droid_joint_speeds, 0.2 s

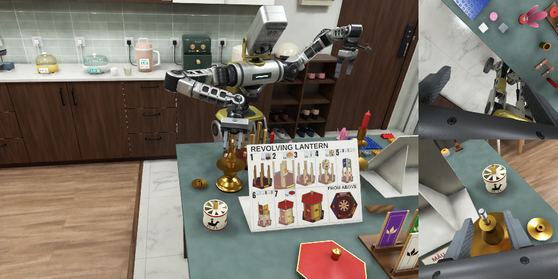R joints 113 71 -123 128 35 -81 -80, 476 -370 186, 67 -44 -60, -55 -83 0, 46. L joints 8 122 18 108 -50 103 -140, 303 364 373, 0 0 -100, 25 -97 0, 110. Torso joints 388. Base. Camera 1336 -893 746, -79 39 -47, 42 90 3

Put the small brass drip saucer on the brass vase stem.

[0.15, 0.02, 0.14, 0.21, 0.37, -0.27, -0.07, 0.59, 0.00, 0.00, 0.00, 0.00, 0.00, 0.00, 0.00, 0.00, 0.000, 0.000, 0.000, 0.00]
